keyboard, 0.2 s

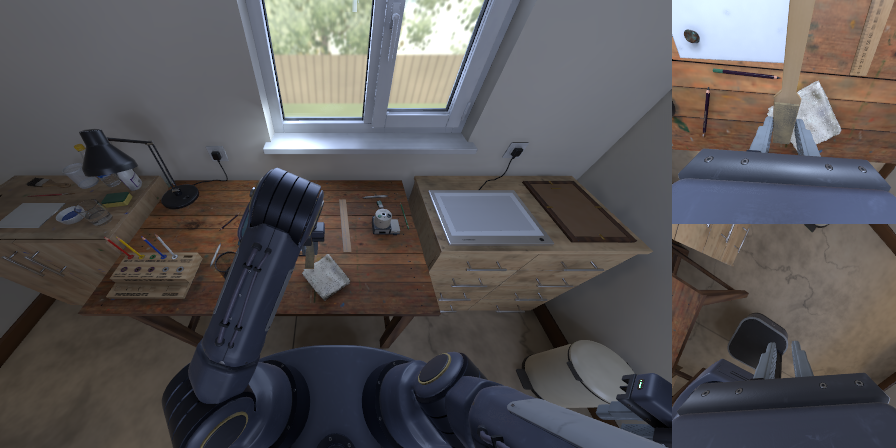R 471 499 -12, 0 100 0, 65 0 -76, 22. L -93 673 440, 0 99 -11, 100 0 -1, 31. Base. Head 0 50. Camera 780, 0 77 64, 100 0 0

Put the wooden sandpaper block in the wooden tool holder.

L> a51 r14 s5 i5 x30
